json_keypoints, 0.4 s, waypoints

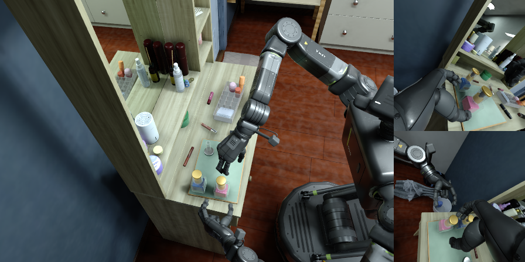R 505 -2 193, 1 1 -100, 77 64 1, 52, tips 15 13 124, 24 80 125, 6 80 125, -10 40 66, -21 40 59. L 561 104 94, -14 -93 -34, -99 15 0, 71, tips 15 -4 125, 23 -90 126, 6 -90 125, -10 -40 66, -21 -39 59. Base. Camera 534 505 1154, 8 -56 -82, -100 -2 -9
{"right": {"points": [504.2, -3.8, 312.5, 477.4, -25.3, 192.0, 532.9, 20.5, 193.0], "thumb": [14.6, 13.1, 124.3], "index": [23.8, 80.0, 125.4], "middle": [6.5, 80.1, 125.2], "ring": [-9.9, 40.3, 65.6], "little": [-21.3, 39.7, 59.0]}, "left": {"points": [578.0, 215.8, 134.8, 516.4, 111.0, 93.9, 606.0, 97.5, 93.8], "thumb": [15.0, -4.0, 124.5], "index": [23.4, -89.6, 125.6], "middle": [6.3, -89.6, 125.4], "ring": [-10.0, -40.3, 65.8], "little": [-21.2, -39.1, 59.2]}, "base": [0.0, 0.0, 0.000]}

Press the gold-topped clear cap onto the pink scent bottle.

{"right": {"points": [494.9, -7.9, 313.9, 465.7, -30.3, 194.2, 521.2, 15.6, 193.7], "thumb": [14.7, 13.3, 124.3], "index": [23.8, 79.9, 125.5], "ring": [-9.9, 40.4, 65.4], "little": [-21.3, 38.7, 59.9]}, "left": {"points": [579.7, 231.0, 149.6, 519.0, 125.7, 108.4, 609.2, 113.1, 108.4], "thumb": [15.4, -3.9, 124.5], "index": [24.4, -89.3, 125.4], "middle": [6.2, -88.8, 125.4], "ring": [-10.0, -40.2, 65.3], "little": [-20.9, -39.2, 59.5]}, "base": [0.0, -0.1, 0.000]}
